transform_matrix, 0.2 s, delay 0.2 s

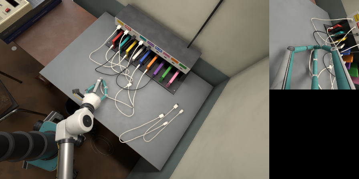R 433 -262 21, 82 11 -57, 35 -87 33, 2, tips 0 -9 198, 4 1 198, -4 8 199. Base. Camera 180 -464 841, 32 3 -95, 33 -94 8
matrix: 0.457 0.355 0.816 0.433 0.474 -0.873 0.114 -0.262 0.753 0.335 -0.567 0.021; gripper: 0.002; thumb: 0.000 -0.009 0.198; index: 0.004 0.001 0.198; middle: -0.004 0.008 0.199
base: 0.000 0.000 0.000

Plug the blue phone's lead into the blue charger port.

matrix: 0.459 0.355 0.814 0.433 0.474 -0.873 0.113 -0.262 0.752 0.334 -0.569 0.019; gripper: 0.007; thumb: 0.000 -0.012 0.199; index: 0.006 0.002 0.198; middle: -0.006 0.008 0.199
